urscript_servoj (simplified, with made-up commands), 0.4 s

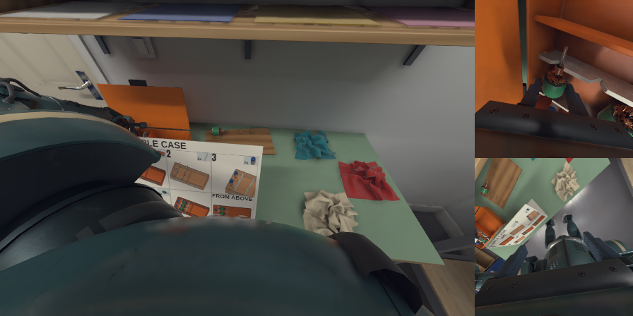R joints 159 4 -106 71 -22 106 -113, 287 25 602, 0 0 -100, 0 -100 0, 110. L joints 68 93 -115 64 83 -23 -67, 271 795 47, 24 46 -85, -78 -43 -45, 46. Torso joints 469. Base. Head 35 50. Camera 93 45 572, 53 37 -77, 57 -82 0
right: servoj([2.7703, 0.0770, -1.8464, 1.2468, -0.3925, 1.8416, -1.9774])
right: rq_move(0)
left: servoj([1.1802, 1.6171, -2.0055, 1.1254, 1.4479, -0.4092, -1.1764])
left: rq_move(148)
set_torso([0.469])
set_base([0.000, 0.000, 0.0000])
set_head([0.6126, 0.8733])

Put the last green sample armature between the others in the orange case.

right: servoj([2.7716, 0.0743, -1.8454, 1.2357, -0.3916, 1.8501, -1.9794])
left: servoj([1.2449, 1.7238, -1.9404, 1.2547, 1.3283, -0.5159, -1.1457])
set_torso([0.467])
set_base([0.000, 0.000, 0.0001])
set_head([0.6099, 0.8732])
